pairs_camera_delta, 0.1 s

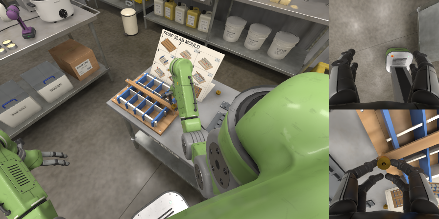R 66 -24 842, 0 57 82, -50 -71 49, 24, tips 18 -20 147, 18 20 147, -18 9 143, -18 -9 143. L -468 239 615, 0 57 82, 84 -45 31, 126, tips 18 74 147, 18 -74 147, -18 -74 147, -18 74 147. Base. Head -33 55. Camera 770, 0 -57 -82

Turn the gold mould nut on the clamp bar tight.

R: position x=+1 y=+7 z=-5 rotation rx=-0.1 ry=+15.9 rz=+23.0 grip=-15 thumb thumb_x=+0 thumb_y=+6 thumb_z=-2 index index_x=+1 index_y=-7 index_z=-2 middle middle_x=+0 middle_y=+3 middle_z=+2 ring ring_x=+0 ring_y=-3 ring_z=+2 | L: position x=-1 y=+0 z=+0
